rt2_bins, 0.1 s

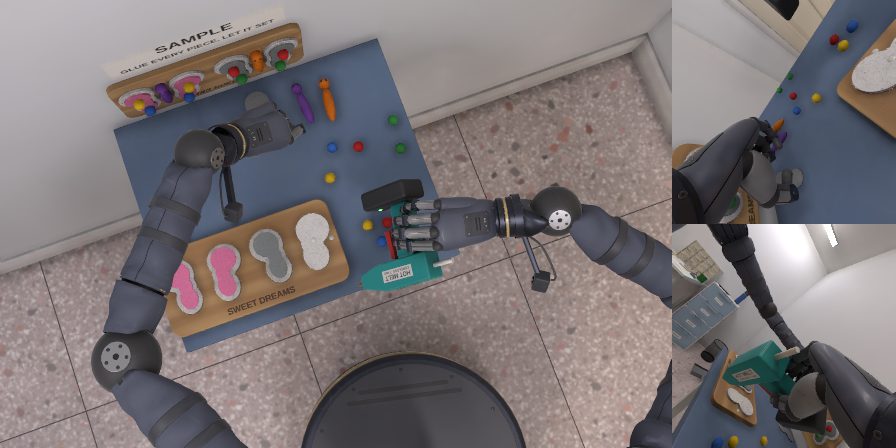R 459 10 944, 14 71 -69, -16 71 69, 22, tips 16 27 124, 21 64 125, 4 63 125, -12 62 122, -28 60 109. L 674 208 827, 30 5 -95, -18 98 0, 19, tips 17 -23 106, 17 -71 108, 7 -43 74, -10 -40 66, -22 -39 59. Base. Camera 318 136 2164, 14 -2 -99, -13 -99 0

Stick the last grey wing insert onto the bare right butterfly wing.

0 128 128 128 128 128 128 237 128 128 128 128 128 128 128 128 128 128 128 128 128 128 128 139 133 121 129 118 128 204 128 128 128 128 128 128 128 128 128 128 128 128 128 128 128 128 128 128
